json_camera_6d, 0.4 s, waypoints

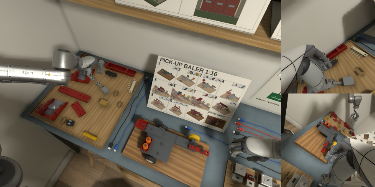R 400 247 666, 2 54 84, -91 -34 24, 40, tips 14 23 134, 25 79 135, 6 79 135, -11 79 131. L -236 -99 902, 7 56 83, -45 76 -47, 32, tips 15 -27 134, 26 -75 136, 7 -74 135, -11 -44 71. Base. Camera 852, -2 -54 -84
{"right": {"position": [0.400, 0.247, 0.666], "rotation": [-0.414, 0.769, -0.487, -0.910, -0.339, 0.238], "gripper": 0.040, "thumb": [0.014, 0.023, 0.134], "index": [0.025, 0.079, 0.135], "middle": [0.006, 0.079, 0.135], "ring": [-0.011, 0.079, 0.131]}, "left": {"position": [-0.236, -0.099, 0.902], "rotation": [0.888, 0.342, -0.307, -0.454, 0.758, -0.468], "gripper": 0.032, "thumb": [0.015, -0.027, 0.134], "index": [0.026, -0.075, 0.136], "middle": [0.007, -0.074, 0.135], "ring": [-0.011, -0.044, 0.071]}, "base": [0.000, 0.000, 0.000]}

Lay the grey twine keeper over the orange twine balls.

{"right": {"position": [0.400, 0.247, 0.666], "rotation": [-0.414, 0.769, -0.487, -0.910, -0.339, 0.239], "gripper": 0.040, "thumb": [0.014, 0.023, 0.134], "index": [0.025, 0.079, 0.135], "middle": [0.006, 0.079, 0.135], "ring": [-0.011, 0.080, 0.131]}, "left": {"position": [-0.296, -0.169, 0.952], "rotation": [0.997, -0.049, -0.053, 0.013, 0.843, -0.538], "gripper": 0.031, "thumb": [0.014, -0.028, 0.133], "index": [0.026, -0.075, 0.136], "middle": [0.006, -0.075, 0.135], "ring": [-0.011, -0.044, 0.071]}, "base": [0.000, 0.000, 0.000]}
